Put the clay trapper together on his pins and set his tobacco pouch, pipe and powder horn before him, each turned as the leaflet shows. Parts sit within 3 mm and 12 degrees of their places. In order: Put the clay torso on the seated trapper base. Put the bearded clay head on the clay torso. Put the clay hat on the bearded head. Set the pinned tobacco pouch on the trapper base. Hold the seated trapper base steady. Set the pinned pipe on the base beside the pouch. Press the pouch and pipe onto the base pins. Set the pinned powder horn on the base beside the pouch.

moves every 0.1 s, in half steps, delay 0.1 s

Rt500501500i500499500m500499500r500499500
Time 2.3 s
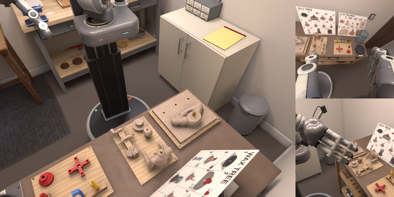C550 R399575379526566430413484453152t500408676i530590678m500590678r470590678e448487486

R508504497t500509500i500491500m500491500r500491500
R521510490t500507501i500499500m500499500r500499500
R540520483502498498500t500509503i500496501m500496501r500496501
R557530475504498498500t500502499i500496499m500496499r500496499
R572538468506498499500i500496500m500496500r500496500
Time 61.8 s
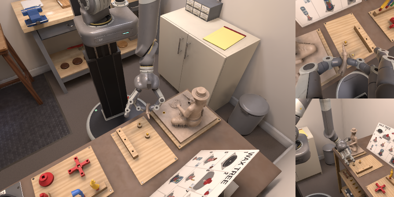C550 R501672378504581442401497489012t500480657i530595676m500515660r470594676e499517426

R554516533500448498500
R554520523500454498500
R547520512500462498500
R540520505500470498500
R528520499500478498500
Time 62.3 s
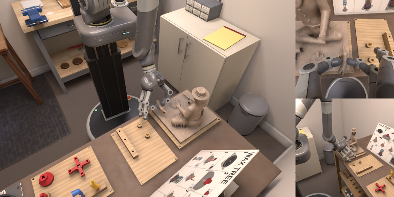C550 R516677386529581448414498449012t500480657i530595676m500515660r470594676e499522420

R518520500500486498500
R510518499t500511495m500483491
R504518498500498500500t500508497i500499501m500488494r500499500
R500512500t500505498m500492496
Ri500499500
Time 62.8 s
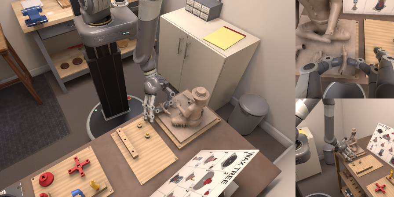C550 R520682386533581451419498441012t500480658i530594677m500515661r470593677e501527415

Rr500501500
R500500500i500501499
hold
R502502498
R502504498
R502508500
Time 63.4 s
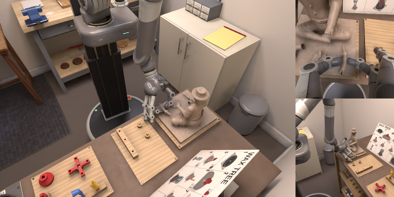C550 R520683386534581451419498441012t500480658i530594676m500515661r470594676e501528415

R500510500
R500510500
R500510500
R500510500
R500510500
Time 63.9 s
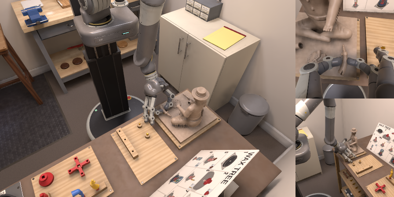C550 R520685386534581451419498441012t500480658i530594676m500515661r470594676e502531413

R500508500
Rm500491495
Rt500506497m500489495
Rt500507496m500487493
hold
Rt500503498m500494497
Rt500499500m500501500
R498502500498500498500t500498500m500502500
Rt500497500m500503500
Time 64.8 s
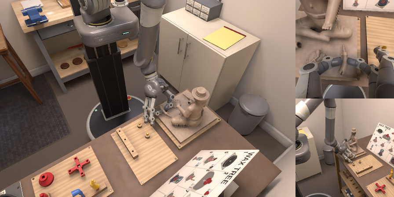C550 R520686386533580451419498441013t500480658i530594676m500516661r470595676e503532413

R498492502t500496500m500504500
R498478502t500490501i500511494m500511500r500507497
R495456507500498498500t500484502i500517491m500517501r500517490e481458522
R494438517498496498500t500483509i500522487m500523513r500517490
R495436528507494505500t500476517i500518489m500525517r500516490e448422534
